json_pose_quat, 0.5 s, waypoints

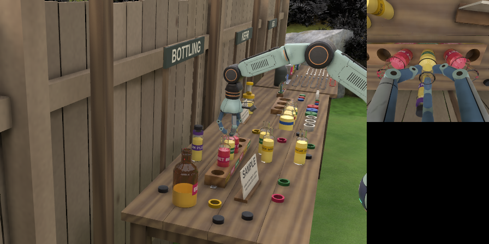R 631 -80 164, 0 -1 -100, 50 86 -1, 24, tips 0 -21 146, 18 9 146, -17 9 145. Base. Camera 266 1652 743, 30 -91 -30, -94 -33 4
{"arm": {"position": [0.631, -0.080, 0.164], "rotation": [0.000, 0.260, 0.966, -0.004], "gripper": 0.024, "thumb": [0.000, -0.021, 0.146], "index": [0.018, 0.009, 0.146], "middle": [-0.017, 0.009, 0.145]}, "base": [0.000, 0.000, 0.000]}

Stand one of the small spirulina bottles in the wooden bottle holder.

{"arm": {"position": [0.630, -0.080, 0.156], "gripper": 0.009, "thumb": [0.000, -0.001, 0.135], "index": [-0.004, -0.007, 0.132], "middle": [0.003, -0.005, 0.132]}}
